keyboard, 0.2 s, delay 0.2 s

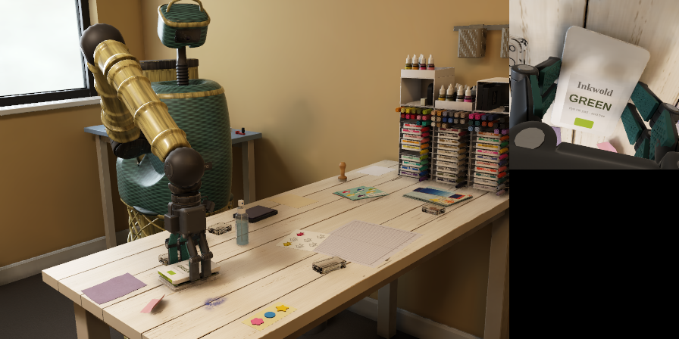R -164 512 1177, -2 100 0, 59 0 -81, 83. Base. Camera 542, -1 24 97, 100 3 0

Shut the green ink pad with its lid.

> a2 s1 x11
